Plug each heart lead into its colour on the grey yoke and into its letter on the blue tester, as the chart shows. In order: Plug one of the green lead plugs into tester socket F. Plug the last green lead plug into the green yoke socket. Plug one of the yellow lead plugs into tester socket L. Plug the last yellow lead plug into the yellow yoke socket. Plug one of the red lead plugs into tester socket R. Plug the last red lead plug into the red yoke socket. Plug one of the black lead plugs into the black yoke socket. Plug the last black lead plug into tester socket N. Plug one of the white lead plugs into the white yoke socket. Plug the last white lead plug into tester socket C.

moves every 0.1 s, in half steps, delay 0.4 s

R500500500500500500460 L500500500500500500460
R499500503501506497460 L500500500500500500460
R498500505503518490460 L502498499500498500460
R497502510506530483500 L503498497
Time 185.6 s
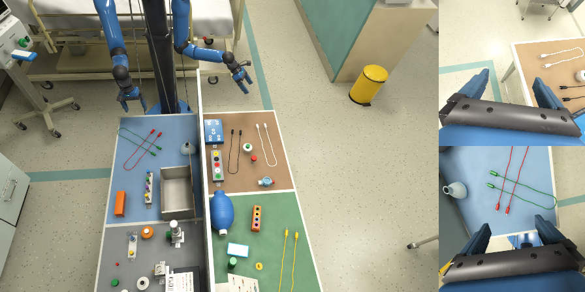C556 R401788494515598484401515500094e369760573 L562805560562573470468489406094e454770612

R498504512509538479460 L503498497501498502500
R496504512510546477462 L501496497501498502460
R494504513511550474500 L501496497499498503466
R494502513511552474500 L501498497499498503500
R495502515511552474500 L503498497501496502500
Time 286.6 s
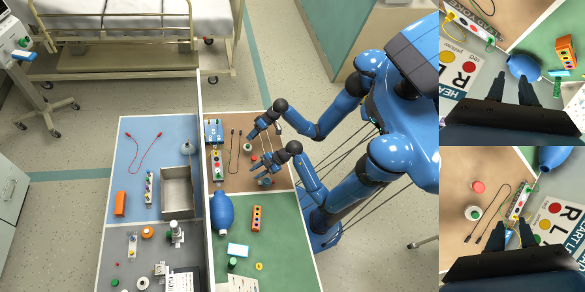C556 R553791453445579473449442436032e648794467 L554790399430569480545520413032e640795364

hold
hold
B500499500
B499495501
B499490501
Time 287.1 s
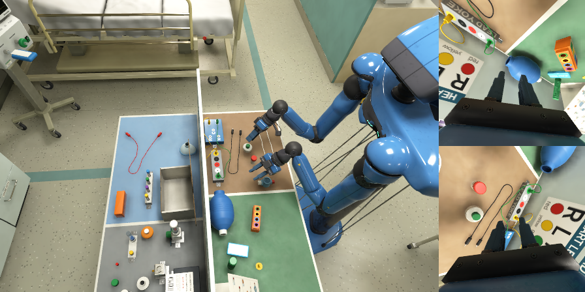C556 R553793453445579473449442436032e647797467 L554791399430569480545520413032e640798365

B499486501
B500482501
B499477502
B499473502
B499469502
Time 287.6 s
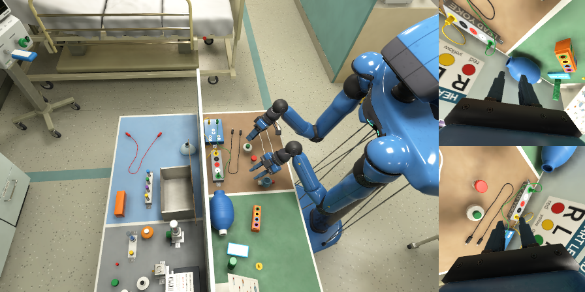C556 R554793455445579473449442436032e648797469 L554792401431569480546521413032e640798367

R503500501 B499466503
B498463503
B498459503
B498456504
B498453504
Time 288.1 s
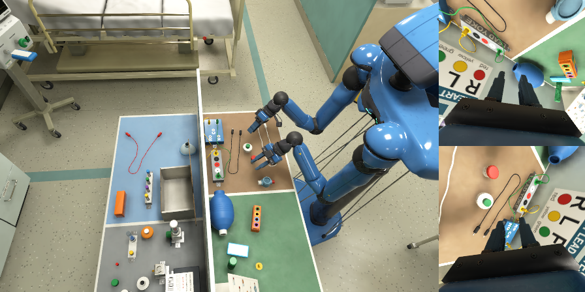C556 R556793468445579472450442435032e650797482 L558792415431569479546521414032e643798380

B498451504
B498448504
B498446505
B497444505
B497442505
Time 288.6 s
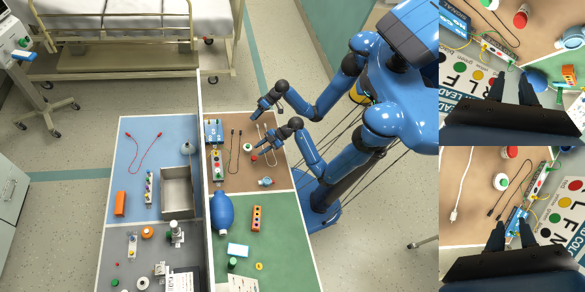C556 R561793490445579472451442435032e654797505 L563792437431569478547521414032e649798402

B497441504
B498440504
B498439505
B498439505
L500500500 B497440505
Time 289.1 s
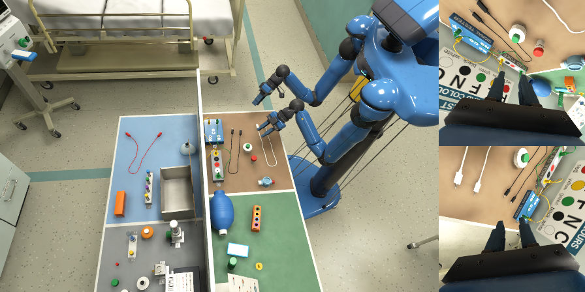C556 R566793519446579470452442434032e659797535 L569792466431569477549521415032e656798432

B497440505
B497440505
B498440505
B498442505
B498444505
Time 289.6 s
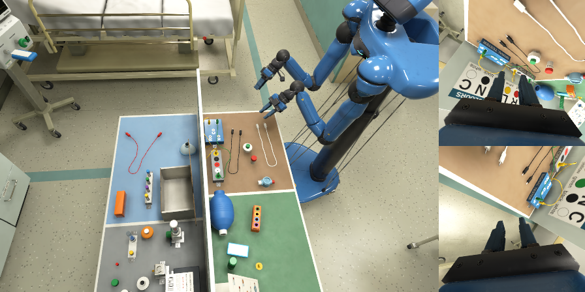C556 R571793551446579469453442433032e664797568 L575792497432569476551520416032e662798465

B498446504
B498447504
B498449504
B497452504
B498456504
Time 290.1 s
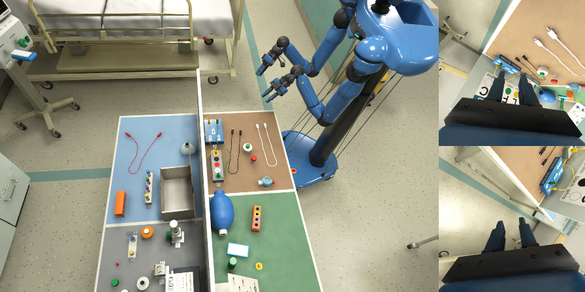C556 R575793581447579468455442432032e668797600 L580792527432569474552520417032e668798497

B498458503
B498461503
B498465503
B499469503
B499473502
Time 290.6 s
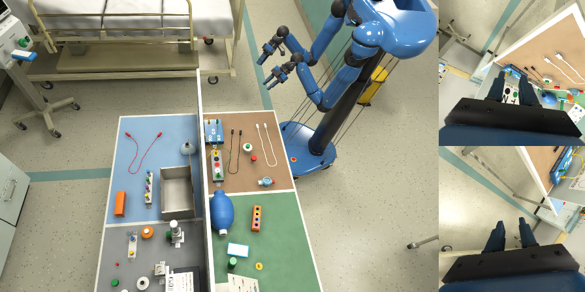C556 R579793606447579467456442432032e671797627 L585791553433569473553520418032e673798524

B499476502
B499480501
B500485501
B500489501
B500493501
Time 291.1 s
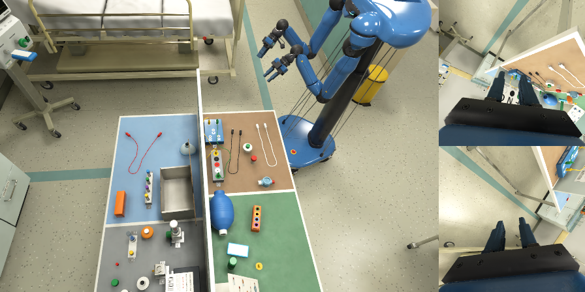C556 R581793622448579467456442431032e673797645 L587791569433569473554520418032e676798542

hold
hold
hold
hold
hold
